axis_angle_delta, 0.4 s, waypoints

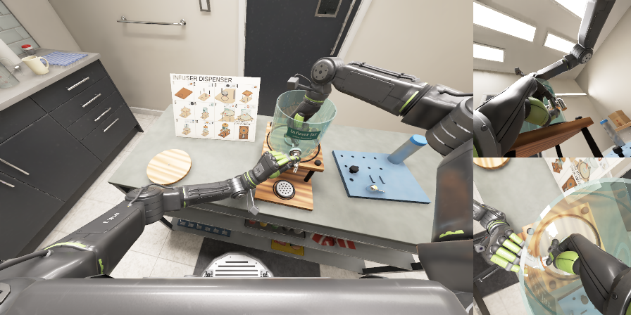R 478 -213 202, -68 -10 -73, 66 36 -66, 0, tips 37 81 89, 20 47 122, 6 43 74, -10 40 66, -21 39 60. L 417 -193 175, 32 -95 0, 2 0 -100, 5, tips 15 -34 124, 15 -63 125, 7 -46 62, -10 -43 56, -22 -42 51. Base. Head 0 52. Camera 99 -2 601, 62 0 -78, 0 -100 0

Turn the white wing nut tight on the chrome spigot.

right position: 0.1 0.5 0.0; rotation: 0.41 0.17 0.89 0.4; thumb: -0.1 0.2 -0.2; index: 0.0 0.0 0.0; middle: 0.0 0.0 0.0; ring: 0.0 0.0 0.0; little: 0.0 0.0 0.0
left position: 0.0 -0.2 0.0; rotation: 0.47 0.86 -0.19 0.4; gripper: 0.0; thumb: 0.6 -3.5 -1.8; index: 1.1 4.7 -3.1; middle: 0.0 0.0 -0.1; ring: 0.0 0.0 -0.1; little: 0.1 0.0 -0.1
base: 0.0 0.0 0.0
head: 0.0 -0.1
